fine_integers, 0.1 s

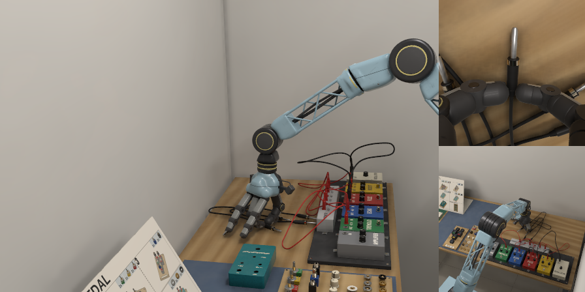R 804 -9 7, 4 8 -100, 38 92 9, 7, tips 0 -16 158, 30 124 157, 0 14 160, -30 124 157. Base. Camera 241 1500 722, 41 -87 -27, -91 -41 -5
80366,-864,745,6096,30492,1287,660,0,-1574,15791,3034,12433,15738,0,1415,16006,-3034,12414,15696,0,0,0

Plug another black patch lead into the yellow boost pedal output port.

80374,-859,768,6095,30492,1286,575,0,-1578,15749,3034,12416,15657,0,1367,16008,-3034,12431,15679,3,-2,2
